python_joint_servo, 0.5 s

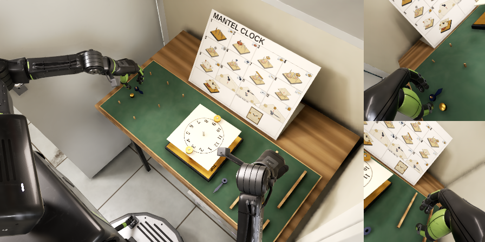R joints 32 36 -17 116 32 -98 28, 499 -255 133, 0 0 -100, 100 0 0, 29, tips 14 25 124, 24 68 125, 6 68 125, -10 40 66, -21 39 60. L joints 62 71 -77 104 59 -45 31, 505 341 53, 0 0 -100, -98 18 0, 31, tips 15 -24 125, 23 -70 125, 6 -70 125, -10 -40 66, -22 -39 60. Torso joints 464. Base. Camera 153 -343 1007, 32 39 -87, 68 -73 -8
right.servo_j([0.565, 0.623, -0.295, 2.028, 0.566, -1.704, 0.487])
right.gripper.move(0.029)
right.move_thumb(0.014, 0.025, 0.124)
right.move_index(0.024, 0.068, 0.125)
right.move_middle(0.006, 0.068, 0.125)
right.move_ring(-0.010, 0.040, 0.066)
right.move_little(-0.021, 0.039, 0.060)
left.servo_j([1.085, 1.236, -1.347, 1.807, 1.027, -0.793, 0.550])
left.gripper.move(0.031)
left.move_thumb(0.015, -0.024, 0.125)
left.move_index(0.023, -0.070, 0.125)
left.move_middle(0.006, -0.070, 0.125)
left.move_ring(-0.010, -0.040, 0.066)
left.move_little(-0.022, -0.039, 0.060)
torso.move(0.464)
base.move(0.000, 0.000, 0.000)

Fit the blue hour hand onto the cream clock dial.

right.servo_j([0.566, 0.623, -0.295, 2.028, 0.566, -1.705, 0.487])
right.gripper.move(0.028)
right.move_thumb(0.015, 0.025, 0.124)
right.move_ring(-0.010, 0.041, 0.066)
left.servo_j([1.091, 1.216, -1.414, 1.773, 0.991, -0.736, 0.578])
left.gripper.move(0.023)
left.move_thumb(0.015, -0.029, 0.124)
left.move_index(0.023, -0.067, 0.125)
left.move_middle(0.006, -0.066, 0.125)
left.move_ring(-0.010, -0.040, 0.064)
left.move_little(-0.021, -0.039, 0.058)
